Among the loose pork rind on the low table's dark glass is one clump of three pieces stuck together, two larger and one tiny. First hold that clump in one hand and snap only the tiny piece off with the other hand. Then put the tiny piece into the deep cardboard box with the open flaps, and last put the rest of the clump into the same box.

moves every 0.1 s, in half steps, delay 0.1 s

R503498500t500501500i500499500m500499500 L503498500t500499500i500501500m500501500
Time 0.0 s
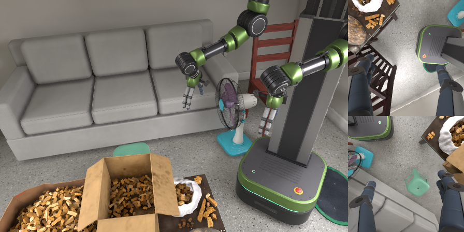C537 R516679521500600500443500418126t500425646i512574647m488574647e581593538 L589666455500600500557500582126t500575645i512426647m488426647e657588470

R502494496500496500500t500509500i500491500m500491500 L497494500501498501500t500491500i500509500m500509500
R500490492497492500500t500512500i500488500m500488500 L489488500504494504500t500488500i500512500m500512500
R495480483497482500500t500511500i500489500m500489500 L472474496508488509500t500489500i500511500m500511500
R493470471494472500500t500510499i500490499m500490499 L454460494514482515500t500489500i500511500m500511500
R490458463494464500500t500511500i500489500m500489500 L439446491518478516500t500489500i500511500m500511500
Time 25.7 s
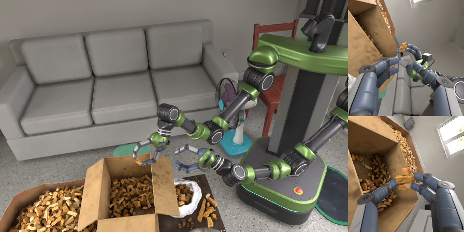C537 R452701441424542450444419517028t500475645i512524646m488516646e538722506 L494694433402511515496407537029t500524645i512478646m488478646e626726453

R512494492483528470500 L497500503
R513494493483528470500
R514494495481528468500 L499498501500498500500
R513496496483528467500 L499498501
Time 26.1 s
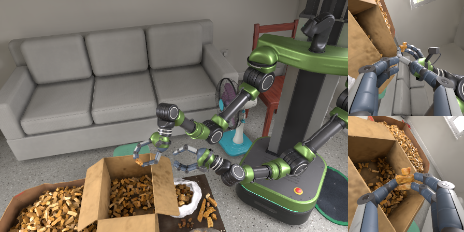C537 R454700440425552459434435537028t500475645i512524646m488516646e537719504 L493694434402510515496407536029t500524645i512478646m488478646e626726454

R514496498484530468500 L497498503500498500500
R516496496484530468500
R517496498484528468500 L500498503501498501500
R518496499484528468500 L500498503
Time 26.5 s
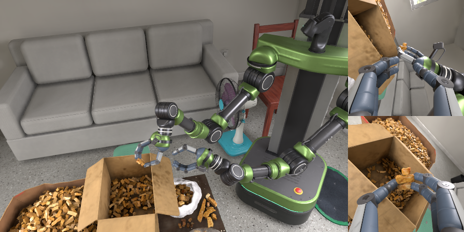C537 R457700439430563467431453555028t500475645i512524646m488516646e536717502 L492694434401510514495407536029t500524645i512478646m488478646e625726454

R520494501486528467500 L500500503
R521494499486528467500 L499500501500498500500
R521494499486528467500 L499498501
R521496502486530467500 L500498503
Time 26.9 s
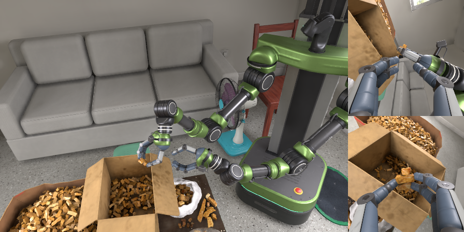C537 R460700439438573472435472570028t500475645i512524646m488516646e534714502 L492695434401510513495407535029t500524645i512478646m488478646e625726454

R521496502486530467500 L500498503
R524496502487530468500 L500498503
R525494501487530468500 L500498503501498501500
R525494501487530468500 L500498503
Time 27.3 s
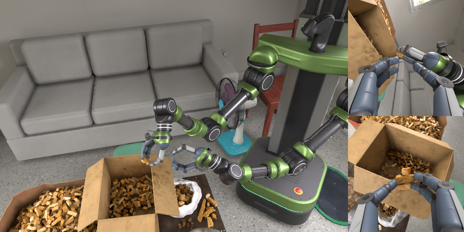C537 R464700439449583476445491583028t500475645i512524646m488516646e534713502 L491695435401510512495407535029t500524645i512478646m488478646e625726455

R524492502487530466500
R524492502487528466500
R525492501487528466500 L500498500
R528492501488528467500
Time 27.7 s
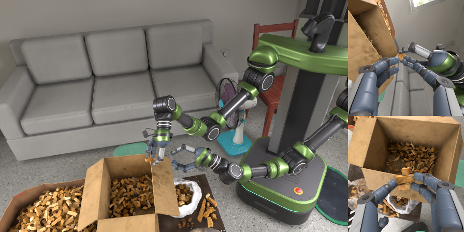C537 R468700440461589477459505591028t500475645i512524646m488516646e533712502 L491695435401509511495406535029t500524645i512478646m488478646e625726455

R528490501488530467500 L500498503500498500500
R527488500486530467500
R527488500486528467500
R527486497487528466500
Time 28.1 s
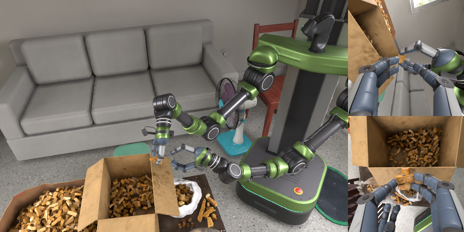C537 R473698440477594475480521596028t500475645i512524646m488516646e532712502 L491695435401509511495406535029t500524645i512478646m488478646e625726455

R527484497487528466500
R526482495487526466500 L501500499
R524484497487524468500
R521486497490520474500 L500498500
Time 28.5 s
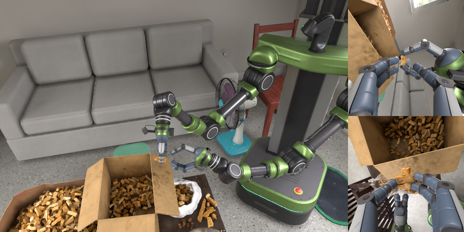C537 R477696439491595471499529596028t500475645i512524646m488516646e532711503 L491695435401509511495406535029t500524645i512478646m488478646e625726455

R517490498492514483500
R510494499496508490500
R506496500
hold
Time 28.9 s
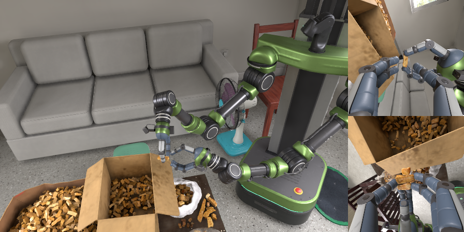C537 R480695438500594466513533593028t500475645i512524646m488516646e531712504 L490695435401509511495406535029t500524645i512478646m488478646e624726455

hold
hold
L484500504
L467502506501498499500
L454502510
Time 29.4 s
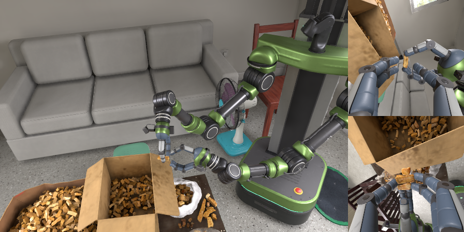C537 R480695438500594466513533593028t500475645i512524646m488516646e531712504 L489695435401509511495406535029t500524645i512478646m488478646e624725455

L456502508
L464502506
L476500503
Ri500496499 L487500501
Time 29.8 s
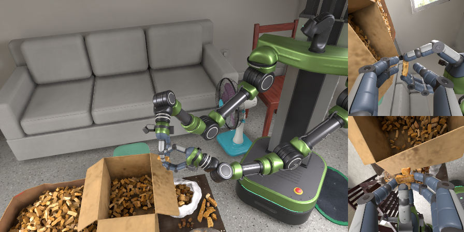C537 R480695438500594466513533593028t500475645i512524646m488516646e531712504 L481696436401510510494406534029t500524645i512478646m488478646e618718455

hold
hold
Lt500496500i500504500m500504500
Lt500495500
Li500505500m500505500
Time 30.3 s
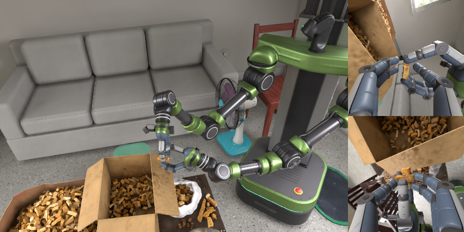C537 R480695438500594466513533593028t500475645i512524646m488516646e531712504 L480696436401510510494406534029t500524645i512478646m488478646e617716455

Lt500495500i500505500m500505500
Lt500495500i500504500m500504500
Lt500495500i500505500m500505500
Lt500495500i500505500m500505500
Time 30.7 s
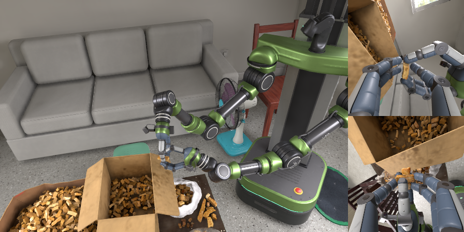C537 R480695438500594466513533593028t500475645i512524646m488516646e531712504 L480696436401510510494406534016t500517645i512484646m488484646e617716455

Lt500495500i500505500m500505500
Lt500501500i500501500m500505500
Lt500499500m500501500
Lt500490495i500508497m500506497
